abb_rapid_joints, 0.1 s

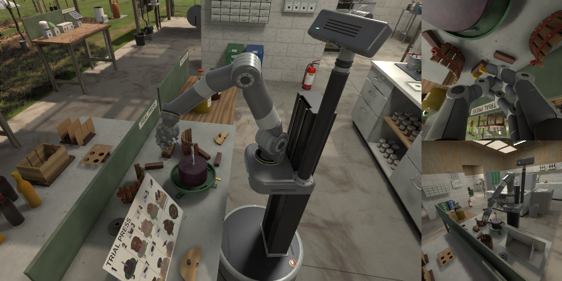R joints -30 23 -41 117 -19 36 -37, 580 -144 987, 21 -37 -91, 87 49 0, 0, tips 0 -5 172, 30 -4 173, 0 12 179, -30 -4 174. Torso joints 743. Base. Camera 370 878 1790, -2 -79 -61, -100 2 1
MoveAbsJ [-30.1,22.5,-41.1,116.7,-19.4,36.2,-37.4], vmax, fine, tool0;
g_MoveTo 0.0;
Set_thumb [0.0,-4.6,172.0];
Set_index [30.3,-3.7,173.0];
Set_middle [0.0,12.2,178.9];
Set_ring [-30.3,-4.2,173.6];
Set_torso [743.3];
Set_base [0.0,0.0,0.0];

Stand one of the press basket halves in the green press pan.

MoveAbsJ [-30.1,22.2,-41.1,116.6,-19.6,36.4,-37.7], vmax, fine, tool0;
Set_thumb [0.0,-5.6,171.0];
Set_index [30.3,2.3,176.0];
Set_middle [0.0,4.2,175.9];
Set_ring [-30.3,1.1,175.9];
